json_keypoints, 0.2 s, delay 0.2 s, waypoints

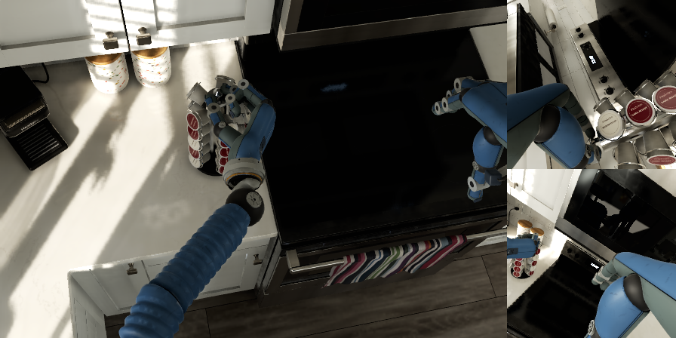R 746 -343 572, 0 0 -100, 100 0 0, 154, tips 26 -17 196, 37 167 199, 7 168 200, -22 168 194. L 1062 61 336, 88 45 -17, -46 89 -5, 6, tips 27 -53 198, 29 -99 200, 11 -70 120, -19 -64 106. Camera 346 216 1603, 38 -14 -92, -20 -98 7
{"right": {"points": [746.6, -343.1, 691.9, 659.5, -342.9, 572.1, 833.1, -342.9, 571.7], "thumb": [26.3, -17.3, 196.4], "index": [37.1, 167.0, 198.5], "middle": [7.0, 167.8, 199.6], "ring": [-22.1, 168.4, 193.7]}, "left": {"points": [956.6, 7.6, 357.4, 1055.9, 72.6, 335.9, 1067.8, 49.8, 337.1], "thumb": [26.6, -53.0, 197.8], "index": [28.8, -99.0, 200.2], "middle": [11.0, -70.4, 119.8], "ring": [-18.5, -64.3, 106.4]}}

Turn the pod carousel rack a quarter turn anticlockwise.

{"right": {"points": [746.6, -342.8, 692.0, 659.7, -342.7, 572.1, 833.3, -342.8, 571.9]}, "left": {"points": [958.1, 5.0, 357.4, 1057.1, 70.1, 336.1, 1066.8, 52.6, 337.0], "thumb": [27.6, -61.5, 195.4], "index": [30.9, -88.5, 197.8], "middle": [11.1, -69.8, 110.9], "ring": [-18.5, -64.4, 97.4]}}
